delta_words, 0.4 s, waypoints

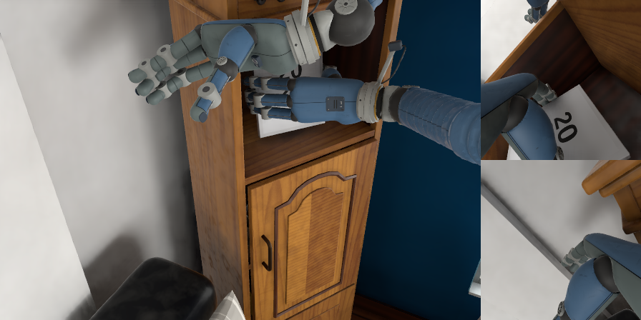R -129 357 690, -71 36 -61, -63 7 77, 154, tips 26 -17 196, 37 167 199, 7 168 200, -22 168 194. L 96 525 1068, -38 19 90, 92 2 38, 154, tips 27 30 189, 37 -179 193, 7 -176 196, -22 -176 190. Camera 677, -2 59 81, 100 4 0

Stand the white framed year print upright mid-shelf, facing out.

R right 0 tipaway 0 L left 5 down 11 away 1 tipaway 1 ccw 6t497489503i499520507m501509502r501503501
